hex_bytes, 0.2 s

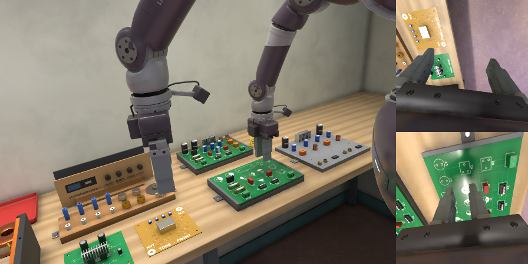R 168 422 816, -1 100 -1, 47 0 -88, 27. L -91 247 452, 1 100 0, 15 0 -99, 94. Base. Camera 482, -4 36 93, 99 11 0

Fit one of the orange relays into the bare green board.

A4E8007FC800800800B5C800800800800800800000800800800
